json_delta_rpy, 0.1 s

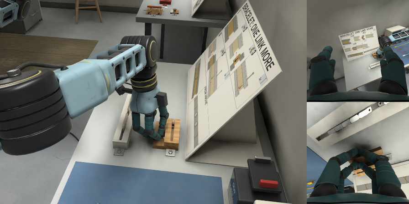R 535 -6 24, 15 -11 -98, 62 79 0, 0, tips 19 -7 131, 19 7 131, -19 7 131, -19 -7 131. L 386 309 393, 84 -46 -30, -51 -85 -15, 112, tips 19 66 131, 19 -66 131, -19 -66 131, -19 66 131. Base. Camera 461 -543 527, 11 79 -60, 99 -11 3

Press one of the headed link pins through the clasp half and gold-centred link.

{"right": {"position": {"x": -0.4, "y": 0.1, "z": 4.7}}}
